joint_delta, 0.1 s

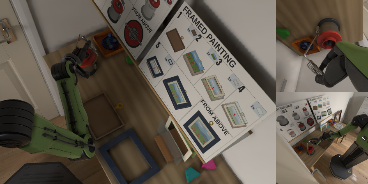R joints -1 24 124 -67 -129, 533 -333 227, 87 -48 5, 21 27 -94, 5, tips 16 31 124, 16 59 125, 7 45 63, -10 43 55. Torso joints 772. Base. Camera -236 -430 1257, 46 -9 -88, -7 -100 6

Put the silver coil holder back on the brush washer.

R511464489499379495t501512497i502489496m500500500r500499500 B500500500
